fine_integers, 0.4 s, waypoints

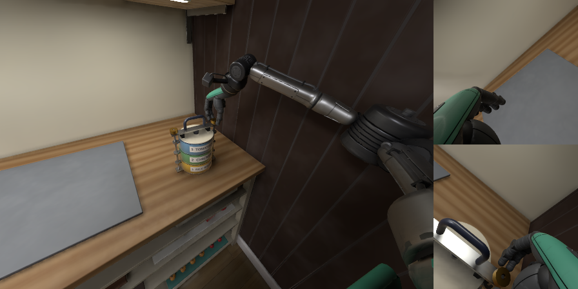R 636 -230 197, -1 -1 -100, 97 24 -1, 30, tips 16 24 125, 24 69 125, 6 69 125, -10 41 61, -22 40 55. L 418 331 313, 0 0 -100, -98 -17 0, 96, tips 15 12 123, 21 -106 124, 4 -106 125, -13 -107 122, -28 -104 102. Base. Camera 149 -34 462, 74 -32 -59, -36 -93 5
63585,-22980,19715,-19340,-24746,232,3033,1570,2354,12472,2382,6872,12531,625,6903,12527,-1026,4058,6079,-2162,4042,5499,41806,33113,31333,-24054,20179,29,9600,1513,1200,12309,2106,-10570,12422,401,-10625,12528,-1250,-10686,12156,-2812,-10445,10217,0,0,0

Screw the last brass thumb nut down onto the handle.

63666,-22877,19780,-9239,-30011,64,3015,1467,2432,12472,2382,6841,12532,622,6826,12518,-1025,4036,6366,-2085,3883,5900,41826,33138,31323,-24044,20202,19,9600,1513,1200,12309,2106,-10570,12422,401,-10625,12528,-1250,-10686,12156,-2812,-10445,10217,2,8,-3
